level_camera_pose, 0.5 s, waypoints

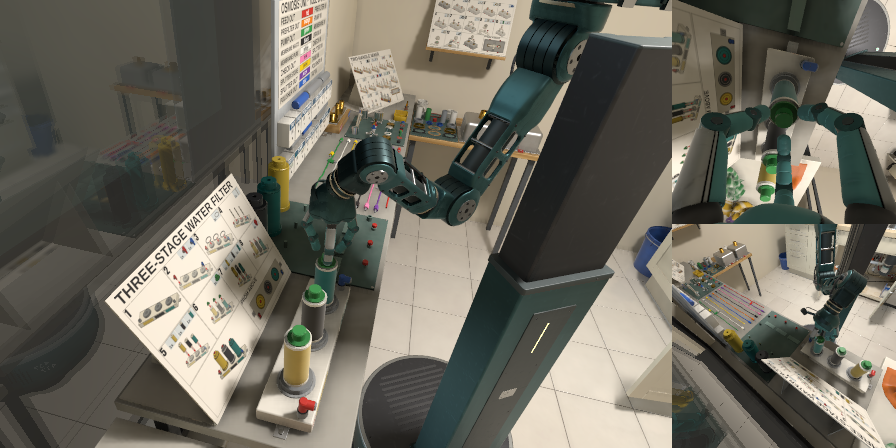R 29 516 654, -1 100 1, 86 1 -51, 39, tips 0 -28 153, 24 14 153, -25 14 152. Base. Camera 697, 5 56 82, 100 -9 0
R507629414499600501586501449039t500500500i500500500m500500500 B500500500

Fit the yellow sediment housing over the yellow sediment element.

R499619436498600503580503440058t500491500i508505500m492504500
